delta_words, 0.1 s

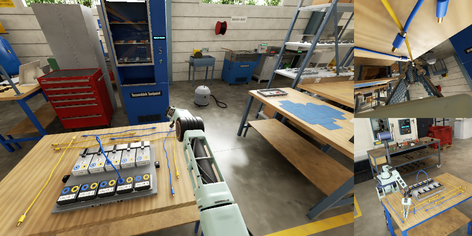R 65 613 902, 36 64 67, -88 0 47, 9. Base. Head -12 33. Camera 669, 0 55 83, 100 0 0

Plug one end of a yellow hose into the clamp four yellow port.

R right 23 up 18 away 3 tipnear 1 cw 1 close 8 B500500500
